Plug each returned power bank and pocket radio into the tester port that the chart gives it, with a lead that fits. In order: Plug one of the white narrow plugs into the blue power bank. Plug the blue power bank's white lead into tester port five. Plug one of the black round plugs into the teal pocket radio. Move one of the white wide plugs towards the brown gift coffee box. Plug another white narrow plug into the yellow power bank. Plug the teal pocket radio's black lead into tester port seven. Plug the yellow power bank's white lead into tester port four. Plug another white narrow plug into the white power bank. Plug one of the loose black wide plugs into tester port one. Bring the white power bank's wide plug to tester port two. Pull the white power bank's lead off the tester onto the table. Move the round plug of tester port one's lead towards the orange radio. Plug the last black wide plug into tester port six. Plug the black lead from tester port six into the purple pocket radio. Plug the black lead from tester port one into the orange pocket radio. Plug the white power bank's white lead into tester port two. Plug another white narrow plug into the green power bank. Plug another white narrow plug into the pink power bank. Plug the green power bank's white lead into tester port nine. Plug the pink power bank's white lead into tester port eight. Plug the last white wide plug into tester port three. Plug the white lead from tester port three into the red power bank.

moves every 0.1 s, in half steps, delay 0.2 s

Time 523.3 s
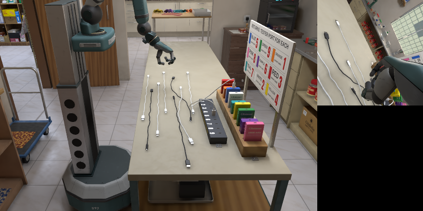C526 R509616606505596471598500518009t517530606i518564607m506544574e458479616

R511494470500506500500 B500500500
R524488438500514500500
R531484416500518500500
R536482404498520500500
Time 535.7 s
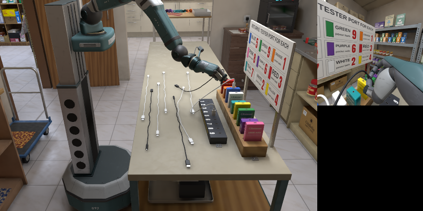C526 R576608521573568504529475408000t518536605i520555608m506545563e475520580

R559534471526512481500
R546540476521510484500
R536544481516508488500
R521534486510504491500
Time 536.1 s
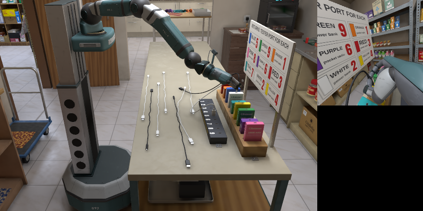C526 R590613516583555510517492402000t518536605i520555608m506545563e479540578

R509518494503502497500
Rt502508496i501492495
R498500499t501505498i500495497
Rt501504499
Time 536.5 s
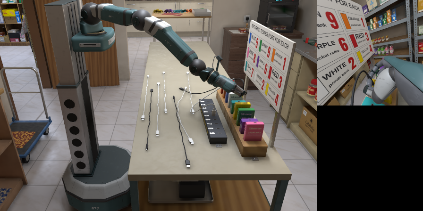C526 R593618514585552511515497401000t518536606i520555608m506545563e479550578

Ri500495498
hold
Rt501505498
hold
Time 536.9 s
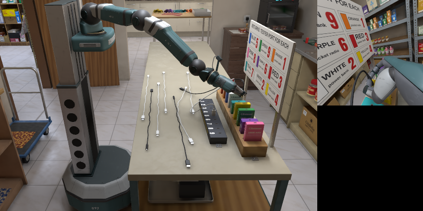C526 R593618514585552511515496401000t518535606i519555608m506545563e479549578

R500506506502500500500
R500516518504500499500
R500524527506500500500
R501526529506498500500
